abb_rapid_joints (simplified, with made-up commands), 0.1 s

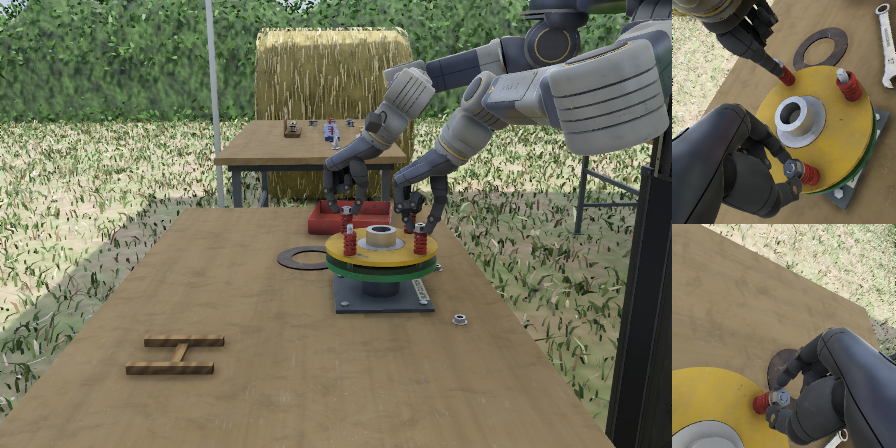R joints 18 75 -93 96 38 -97 102, 504 -54 152, 0 0 -100, 90 -43 0, 12, tips 14 28 124, 16 65 126, 7 45 64, -11 43 57, -22 42 52. L joints 46 78 -106 125 40 -62 58, 385 65 150, 0 1 -100, -84 54 1, 6, tips 15 -31 124, 15 -62 125, 6 -43 74, -10 -40 65, -21 -39 59. Torso joints 641. Base. Camera 552 991 424, -3 -96 -28, -100 3 -1
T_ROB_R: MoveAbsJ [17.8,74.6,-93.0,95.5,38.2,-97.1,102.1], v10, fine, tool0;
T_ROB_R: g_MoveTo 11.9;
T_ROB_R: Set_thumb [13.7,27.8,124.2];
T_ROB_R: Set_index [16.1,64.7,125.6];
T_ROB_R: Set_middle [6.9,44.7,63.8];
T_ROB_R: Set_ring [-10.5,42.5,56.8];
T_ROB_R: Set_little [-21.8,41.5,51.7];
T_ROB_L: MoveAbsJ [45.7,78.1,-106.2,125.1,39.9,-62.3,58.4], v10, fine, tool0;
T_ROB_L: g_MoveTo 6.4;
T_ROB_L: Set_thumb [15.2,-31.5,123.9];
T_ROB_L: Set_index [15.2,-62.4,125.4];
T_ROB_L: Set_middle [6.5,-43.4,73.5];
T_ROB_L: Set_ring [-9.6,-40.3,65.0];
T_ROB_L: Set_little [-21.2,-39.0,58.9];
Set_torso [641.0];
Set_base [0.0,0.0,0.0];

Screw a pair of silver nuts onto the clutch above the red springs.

T_ROB_R: MoveAbsJ [24.9,76.2,-95.8,100.7,38.3,-84.6,87.8], v300, fine, tool0;
T_ROB_R: g_MoveTo 14.0;
T_ROB_R: Set_thumb [14.0,25.8,124.1];
T_ROB_R: Set_index [15.1,67.7,125.6];
T_ROB_R: Set_middle [6.0,42.7,70.8];
T_ROB_R: Set_ring [-10.5,40.6,62.8];
T_ROB_R: Set_little [-20.8,38.5,55.7];
T_ROB_L: MoveAbsJ [48.4,87.2,-109.6,120.9,57.3,-42.0,33.2], v400, fine, tool0;
T_ROB_L: g_MoveTo 0.0;
T_ROB_L: Set_thumb [15.2,-39.5,122.9];
T_ROB_L: Set_index [16.2,-53.2,123.1];
T_ROB_L: Set_middle [6.5,-43.0,71.0];
T_ROB_L: Set_ring [-9.6,-40.0,62.6];
T_ROB_L: Set_little [-21.1,-38.9,57.4];
